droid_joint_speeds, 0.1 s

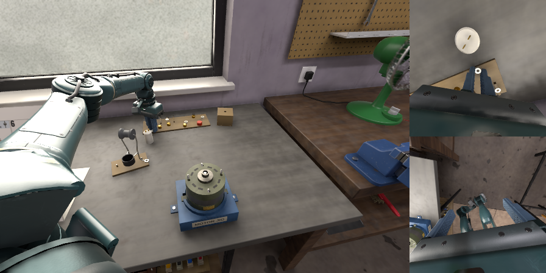R joints 109 65 -84 122 -71 105 -98, 351 -261 233, 1 0 -100, -37 -93 0, 110. L joints 89 54 -115 36 111 -75 -12, 514 591 20, 0 0 -100, -16 99 0, 13. Torso joints 382. Base. Camera 101 48 473, 66 44 -61, 55 -83 0

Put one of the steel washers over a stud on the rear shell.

[0.00, 0.00, 0.00, 0.00, 0.00, 0.00, 0.00, 0.00, 0.00, 0.00, 0.00, 0.00, 0.00, 0.00, 0.00, 0.90, 0.000, 0.000, 0.000, 0.00]
